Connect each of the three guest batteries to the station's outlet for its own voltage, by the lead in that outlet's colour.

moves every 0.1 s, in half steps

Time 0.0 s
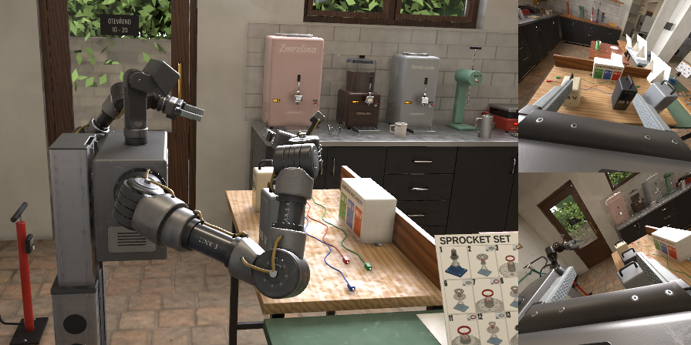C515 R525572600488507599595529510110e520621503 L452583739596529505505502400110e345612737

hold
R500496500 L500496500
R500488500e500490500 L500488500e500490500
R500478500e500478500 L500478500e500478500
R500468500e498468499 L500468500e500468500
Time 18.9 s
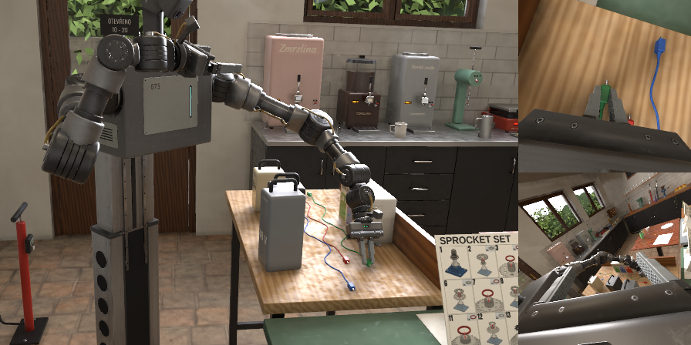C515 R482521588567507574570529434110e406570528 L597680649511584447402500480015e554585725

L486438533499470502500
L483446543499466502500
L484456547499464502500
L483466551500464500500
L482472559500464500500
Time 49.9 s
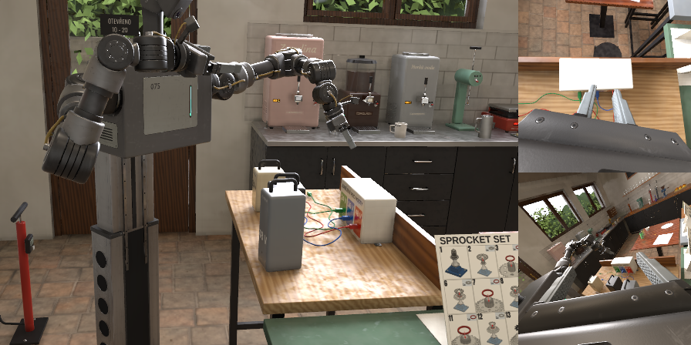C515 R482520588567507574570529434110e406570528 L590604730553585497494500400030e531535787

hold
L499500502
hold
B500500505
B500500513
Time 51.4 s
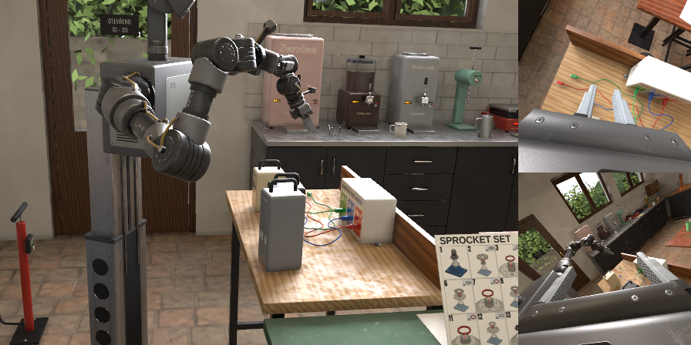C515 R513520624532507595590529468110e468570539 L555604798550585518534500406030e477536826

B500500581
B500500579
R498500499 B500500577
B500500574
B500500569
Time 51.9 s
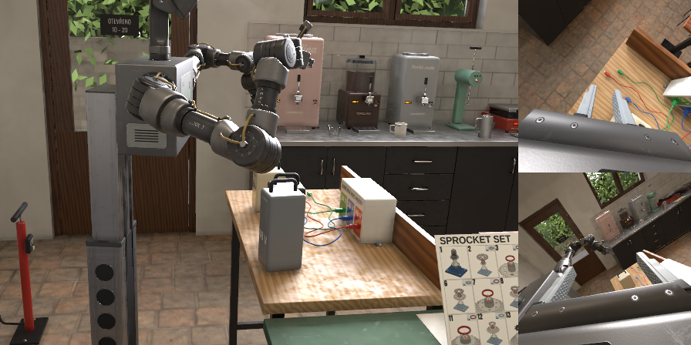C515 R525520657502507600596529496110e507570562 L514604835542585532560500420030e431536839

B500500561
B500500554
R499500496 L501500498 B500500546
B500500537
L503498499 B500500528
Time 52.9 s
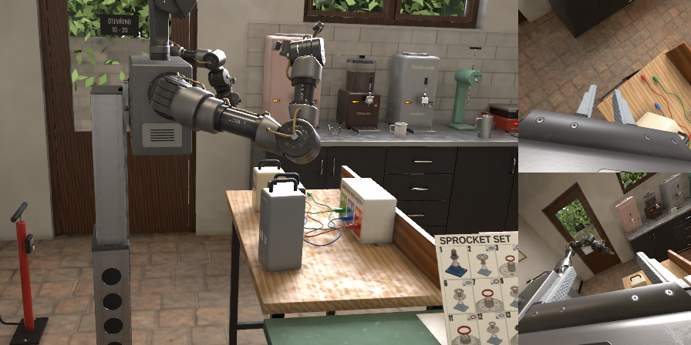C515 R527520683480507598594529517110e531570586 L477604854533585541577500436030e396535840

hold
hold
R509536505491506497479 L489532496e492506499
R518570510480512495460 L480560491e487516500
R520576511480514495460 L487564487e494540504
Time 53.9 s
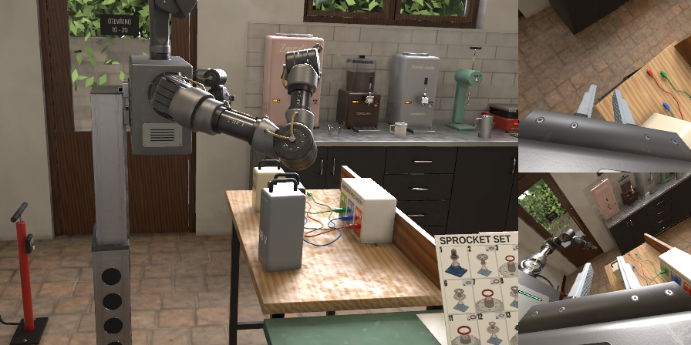C515 R533544687496528596596527496037e528572582 L478624849534584542577500437030e398561841

R512564508484514499500 L548534476e557554500
R513574511481516500475 L558532473e568536500
R513588517478520501500e502496501 L572534468500502500500e579528497
R512600521475522500481e504488501 L587532462501504498500e591526493
R511604518472524501500e509480510 L590530453501504498500e599520489
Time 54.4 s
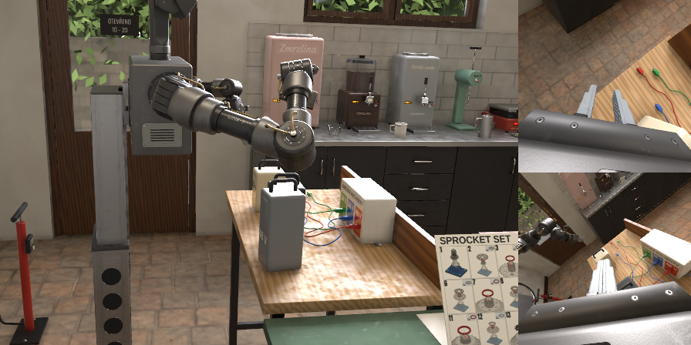C515 R536566691511545589594524476000e528571581 L495633841535584541576500435030e418571840

R509606516470524500500e514472520 L591526442498504499500e607510484
R509600511470524500500e521458526 L587518432e613490479
R506596508470524502500e524456542 L583510423497500501500e624468472
R504592508469524504500e527456556 L578502419499494502500e636448462
R504586508469524504500e528450567 L572498419499490502500e635438451
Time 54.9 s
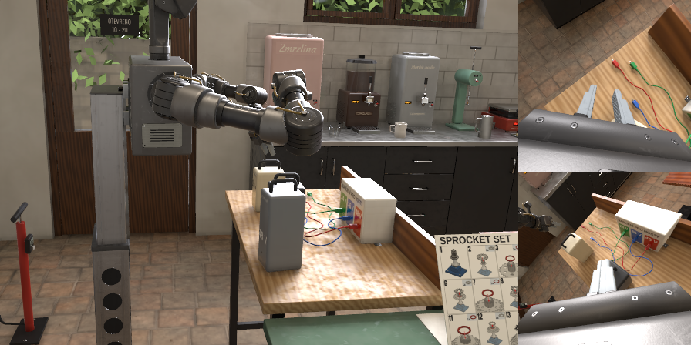C515 R538592694527567569585516451000e534562591 L518637823535585540576499435030e450567833

R503582503469524504500e525444574 L568494418499486502500e634436436
R501578503471524505500e523442582 L565494414499484502500e629440419
R500572500471524505500e518442589 L563494414499482502500e620450408
R500566500472524507500e513446593 L561500409499480502500e613456393
R500556500477520507500e506454582 L557510407499476502500e604462381
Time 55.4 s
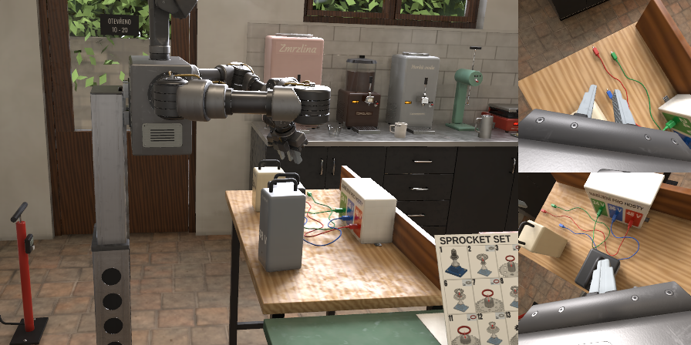C515 R539613695535584542572504430000e539548612 L536636800527585544585500448030e483552811

R499540497482516504500e502466562 L553520408499474502500e593470369
R499520497e499482534 L546532408499474502500e581488369
L539546410500474500500e568508363
L527562416500474500500e549534375
L517576425501474498500e534562387
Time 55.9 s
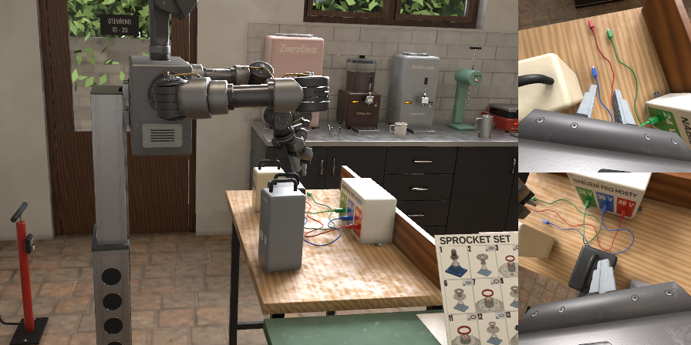C515 R539618695537587532566500425000e539544620 L547647776515586550595501470030e503552776

L504588438501474498500
L496592450501478498500
L493580464503484499500
L492562474503488499500
L494530487
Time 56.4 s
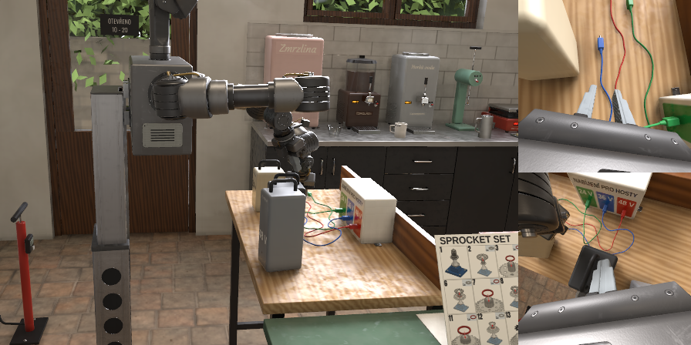C515 R539618695536587532567500425000e539544620 L547668764506585553599500489030e504572754

hold
hold
hold
hold
hold
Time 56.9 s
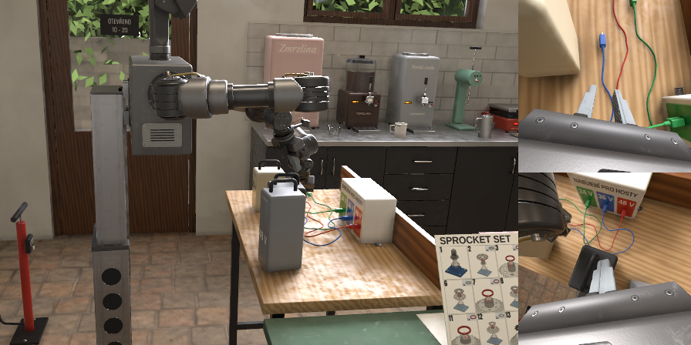C515 R539618695536587532567500425000e539544620 L547669764506585553599500489030e504573754

L503498499
L504498499
hold
hold
L502526507500502500500
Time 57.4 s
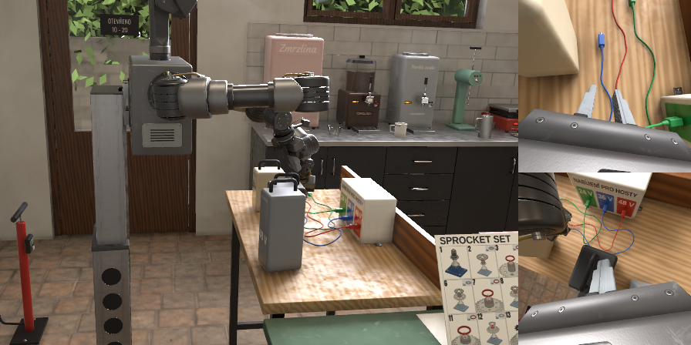C515 R539618695536587532567500425000e539544620 L547669764506585553599500489030e504573753

L505552516498506499500
L505562523498506499500
L505556529500504500500e481556500
L504542520e482548496
L501530515e487532494
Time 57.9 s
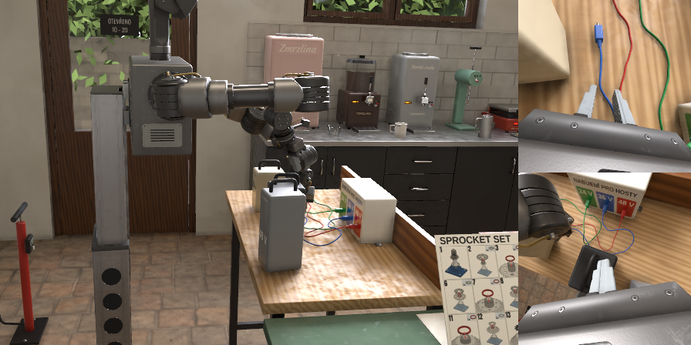C515 R539618695536587532567500425000e539544620 L548682769507585552599500486030e500586752

L501514504e494514498
Le497506503
hold
hold
hold
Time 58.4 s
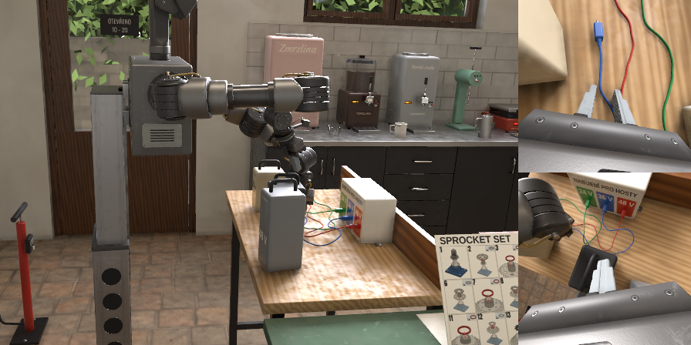C515 R539618695536587532567500425000e539544620 L548684770508585552599500485030e499588752

L500500500500500500470
hold
L500500500
hold
hold
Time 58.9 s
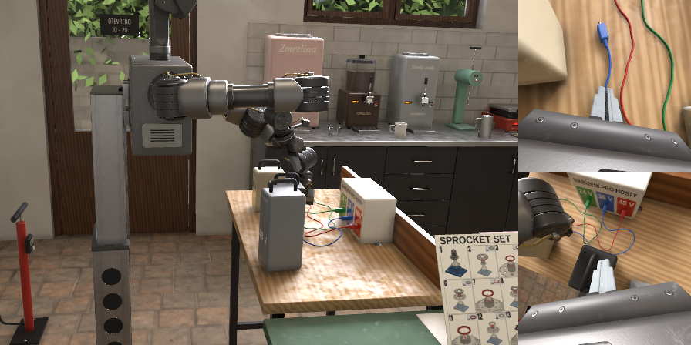C515 R539618695536587532567500425000e539544620 L549684770508585552599500485003e499588751

hold
hold
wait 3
L498502499
hold
hold
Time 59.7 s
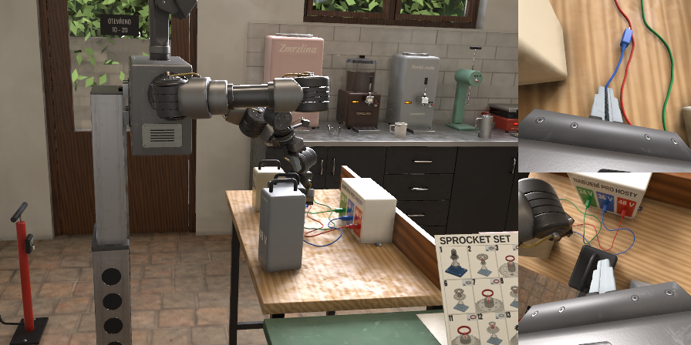C515 R539618695536587532567500425000e539544620 L548684770508585552599500485003e499588751

L494488498500502500500
L487474494500506500500
L477464488500510500500
L465462480499514502500
L449466470499520502500
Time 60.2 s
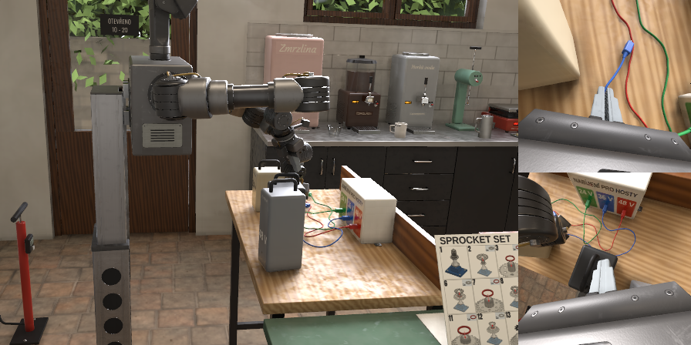C515 R539618695536587532567500425000e539544620 L543677767513585551597500477003e501580762

L436472459500526500500e503462541
L426482451500532500500e506464519
L418490449499536502500e506474500
L411496444499536502500e509478480
L412500442500536500500e512484460
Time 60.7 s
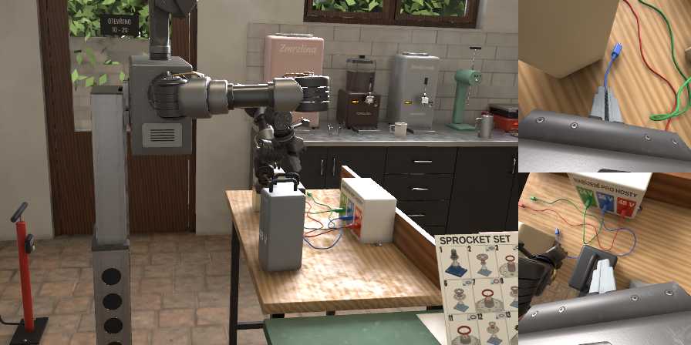C515 R539618695536587532567500425000e539544620 L522673753528585545585499448003e503572766

L412502442502536501500e512492439
L415504446501536503500e507504435
L422510450501532503500e500522437
L431516455500528500500e495536441
L443522462500524500500
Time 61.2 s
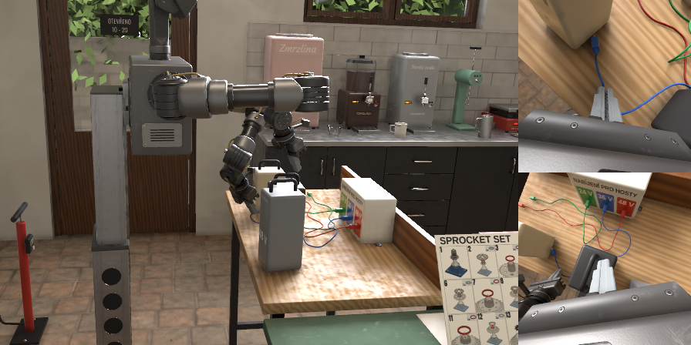C515 R539618695536587532567500425000e539544620 L501676740540585535566499425003e504575750

L457528472500520500500
L470530481500512500500
L481526487500508500527
L491516495
hold
